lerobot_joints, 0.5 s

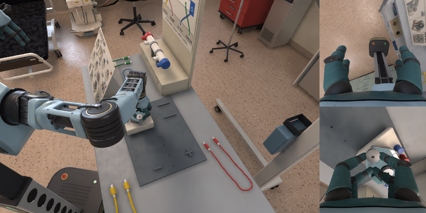R joints 47 117 -66 119 -80 68 100, 291 -498 120, 0 1 -100, 10 99 1, 21, tips 18 -18 131, 19 19 131, -19 5 127, -19 -5 127. L joints 105 35 -73 94 -75 115 -26, 445 138 356, 0 0 -100, 0 -100 0, 112, tips 19 66 131, 19 -66 131, -19 -66 131, -19 66 131. Torso joints 737. Base. Camera -233 -677 848, 62 10 -78, 16 -99 0
{"right_j1.pos": 46.6, "right_j2.pos": 116.6, "right_j3.pos": -65.7, "right_j4.pos": 118.8, "right_j5.pos": -80.5, "right_j6.pos": 67.8, "right_j7.pos": 100.2, "right_grip.pos": 19, "right_thumb_x.pos": 17.8, "right_thumb_y.pos": -18.2, "right_thumb_z.pos": 130.5, "right_index_x.pos": 18.6, "right_index_y.pos": 19.4, "right_index_z.pos": 131.1, "right_middle_x.pos": -18.6, "right_middle_y.pos": 5.3, "right_middle_z.pos": 126.6, "right_ring_x.pos": -18.6, "right_ring_y.pos": -5.3, "right_ring_z.pos": 126.6, "left_j1.pos": 104.8, "left_j2.pos": 35.3, "left_j3.pos": -72.5, "left_j4.pos": 93.9, "left_j5.pos": -74.9, "left_j6.pos": 114.6, "left_j7.pos": -26.2, "left_grip.pos": 100, "left_thumb_x.pos": 18.6, "left_thumb_y.pos": 66.1, "left_thumb_z.pos": 131.0, "left_index_x.pos": 18.6, "left_index_y.pos": -66.1, "left_index_z.pos": 131.0, "left_middle_x.pos": -18.6, "left_middle_y.pos": -66.1, "left_middle_z.pos": 131.0, "left_ring_x.pos": -18.6, "left_ring_y.pos": 66.1, "left_ring_z.pos": 131.0, "t1.pos": 736.6, "forward.pos": 0.0, "left.pos": 0.0, "turn_left.pos": 0.0}

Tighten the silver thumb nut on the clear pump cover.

{"right_j1.pos": 46.3, "right_j2.pos": 117.4, "right_j3.pos": -66.2, "right_j4.pos": 117.8, "right_j5.pos": -79.9, "right_j6.pos": 67.1, "right_j7.pos": 129.3, "right_grip.pos": 6, "right_thumb_x.pos": 18.6, "right_thumb_y.pos": 1.9, "right_thumb_z.pos": 122.5, "right_index_x.pos": 17.6, "right_index_y.pos": -13.7, "right_index_z.pos": 114.1, "right_middle_x.pos": -18.6, "right_middle_y.pos": -10.8, "right_middle_z.pos": 117.0, "right_ring_x.pos": -18.6, "right_ring_y.pos": 10.8, "right_ring_z.pos": 117.0, "left_j1.pos": 104.7, "left_j2.pos": 35.4, "left_j3.pos": -72.5, "left_j4.pos": 94.0, "left_j5.pos": -74.9, "left_j6.pos": 114.5, "left_j7.pos": -26.2, "left_grip.pos": 100, "left_thumb_x.pos": 18.6, "left_thumb_y.pos": 66.1, "left_thumb_z.pos": 131.0, "left_index_x.pos": 18.6, "left_index_y.pos": -66.1, "left_index_z.pos": 131.0, "left_middle_x.pos": -18.6, "left_middle_y.pos": -66.1, "left_middle_z.pos": 131.0, "left_ring_x.pos": -18.6, "left_ring_y.pos": 66.1, "left_ring_z.pos": 131.0, "t1.pos": 737.0, "forward.pos": 0.0, "left.pos": 0.0, "turn_left.pos": 0.0}
